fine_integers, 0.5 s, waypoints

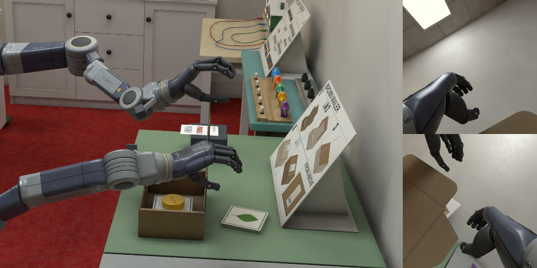R 777 -253 209, 71 28 -64, 60 24 77, 44, tips 15 17 124, 21 76 126, 4 76 126, -12 77 122, -27 79 109. L 774 -79 354, 96 -21 -16, -16 3 -99, 45, tips 15 -18 124, 21 -77 126, 4 -78 125, -13 -77 122, -28 -79 109. Base. Camera 727 -1570 841, 0 93 -38, 100 2 5
77675,-25261,20852,13917,20558,9581,4383,1480,1735,12436,2079,7630,12552,375,7608,12558,-1231,7745,12208,-2733,7881,10889,77416,-7886,35382,-12052,14936,-12728,4478,1520,-1780,12433,2087,-7735,12554,375,-7782,12492,-1263,-7717,12209,-2751,-7933,10938,0,0,0

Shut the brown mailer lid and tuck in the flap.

77742,-25269,20832,13796,20692,9642,4409,1495,1727,12441,2076,7649,12554,376,7625,12563,-1234,7728,12205,-2731,7878,10891,76758,-7886,33660,-12102,14882,-12659,4439,1520,-1680,12433,2086,-7635,12554,374,-7661,12483,-1265,-7648,12206,-2730,-7893,10935,1,4,0
